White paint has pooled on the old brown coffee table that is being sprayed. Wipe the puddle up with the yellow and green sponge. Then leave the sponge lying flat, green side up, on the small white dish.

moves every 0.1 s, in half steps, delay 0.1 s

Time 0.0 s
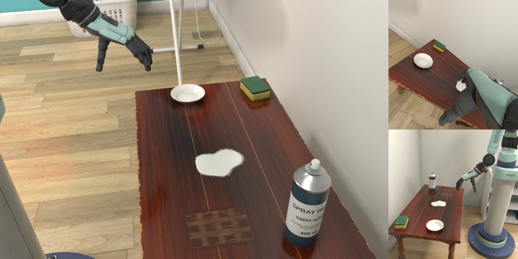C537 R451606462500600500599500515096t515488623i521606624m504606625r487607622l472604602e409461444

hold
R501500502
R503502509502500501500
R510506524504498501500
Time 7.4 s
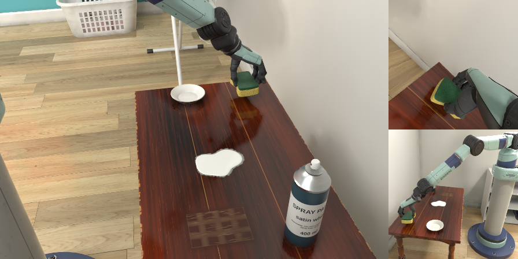C537 R533645510500600500594500534044t516515625i521574626m504574625r487572622l472588610e450536451

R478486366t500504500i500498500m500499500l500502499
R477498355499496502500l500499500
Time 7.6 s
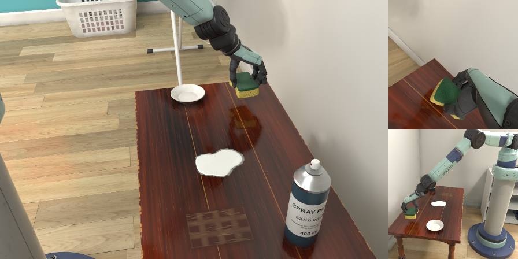C537 R532643501501600500594499534046t515514625i521574626m504574625r487571622l472590609e450526452

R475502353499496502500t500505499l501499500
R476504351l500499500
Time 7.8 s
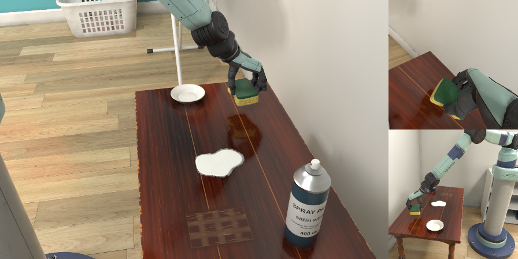C537 R530643489500600500594499535047t516513625i521575626m504574625r487571622l472588609e450519451

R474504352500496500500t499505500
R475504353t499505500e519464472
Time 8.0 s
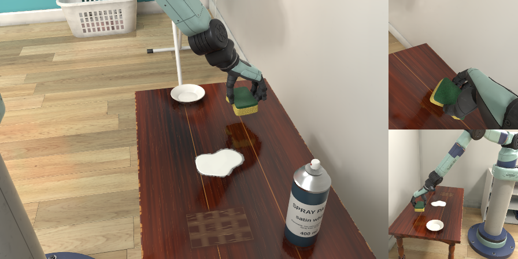C537 R528643478500600501593500536048t516512625i521575626m504574625r487571622l472588609e451514449

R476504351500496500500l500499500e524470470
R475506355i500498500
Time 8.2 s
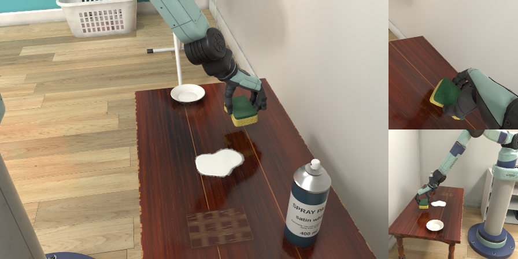C537 R526643466501600501593499537049t516511625i521575626m504574625r487571622l472588609e453510447

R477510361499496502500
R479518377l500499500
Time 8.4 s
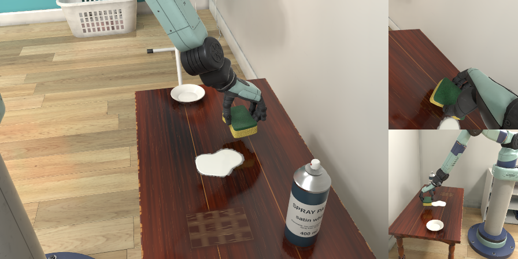C537 R525643454501600501592499538049t516511625i521575626m504574625r487571622l472587609e454509445

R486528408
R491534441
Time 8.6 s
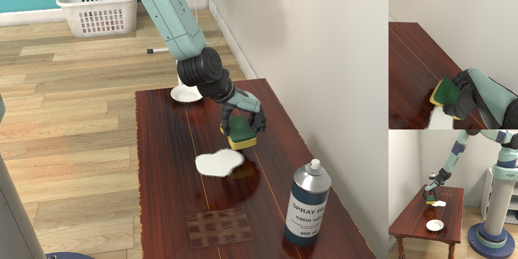C537 R523645444500600501592500539049t516511625i521576626m504574625r487571622l472587609e457508442

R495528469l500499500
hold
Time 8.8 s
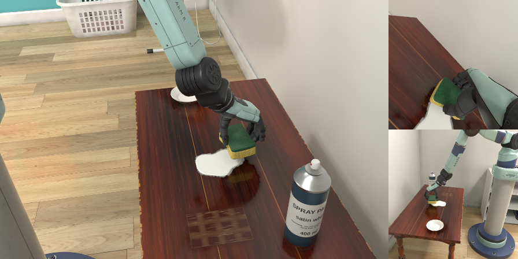C537 R522648439500600501592500539049t516511625i521576626m504574625r487571622l472586609e460510440

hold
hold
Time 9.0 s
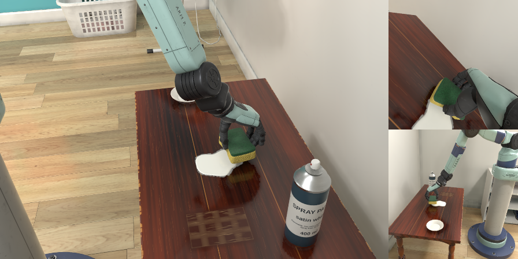C537 R522649438500600500592500539049t516511625i521576626m504574625r487571622l472585609e460511439

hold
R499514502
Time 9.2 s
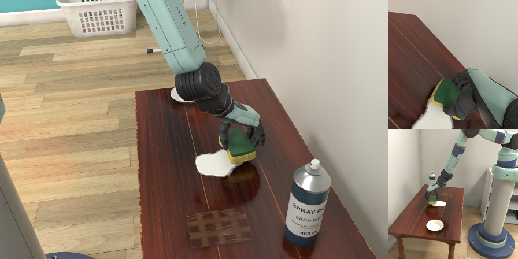C537 R522649438500600500592500539049t516511625i521576626m504574625r487571622l472585609e460511439

R499528502e497530511
R498536499e497538511
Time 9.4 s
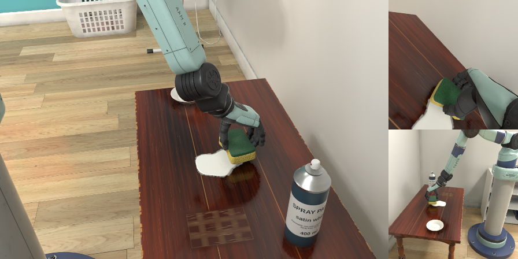C537 R522650438500600500592500539049t516511625i521576626m504574625r487571622l472585609e460512439

R498532499e497534511
R497522497e498522506
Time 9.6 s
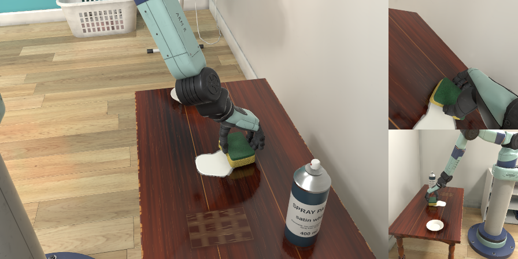C537 R522653438500600500592500539049t516511625i521576626m504574625r487571622l472585609e460515440

R494512498e498512506
R492506498e496504505
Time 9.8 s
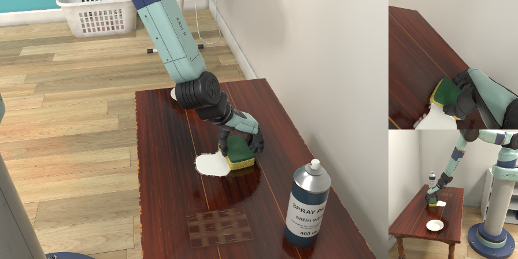C537 R522654438500600500592500539049t516511625i521576626m504574625r487571622l472585609e460517441

R490504497e496502505
R491502495e496502505
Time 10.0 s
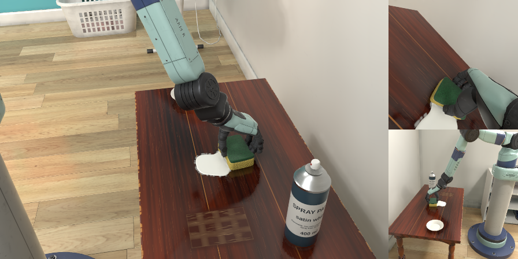C537 R521655438500600500592500539049t516511625i521576626m504574625r487571622l472585609e460517441

R491502495e497500503
R489502495e496500505
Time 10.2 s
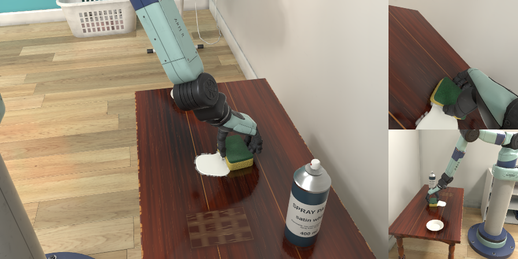C537 R521655438500600500592500539049t516511625i521576626m504574625r487571622l472585609e460517441

R487502494e496500505
R485502493e494500507
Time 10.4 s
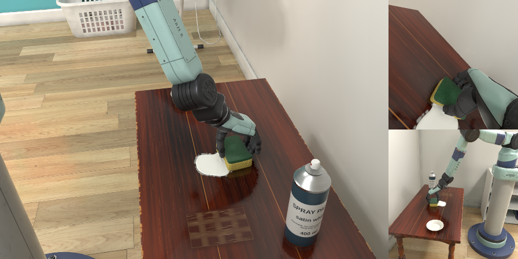C537 R520655437500600500592500539049t516511625i521576626m504574625r487571622l472585609e459517442

R483502493e494500507
R483502493e494500507
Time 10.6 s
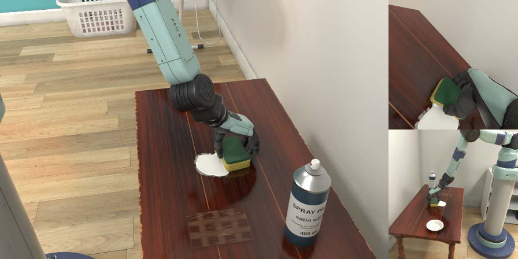C537 R519655437500600500592500539049t516511625i521576626m504574625r487571622l472585609e459517442

R481502492e494500507
R481502492e494500507
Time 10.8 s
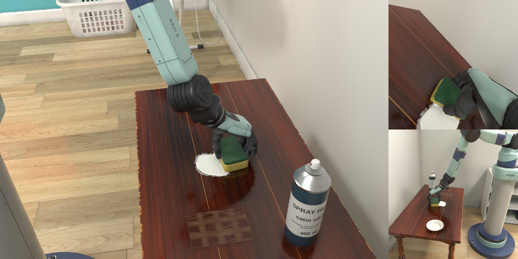C537 R517655436500600500592500539049t516511625i521576626m504574625r487571622l472585609e458517443

R483502493e494500507
R483502493e494500505
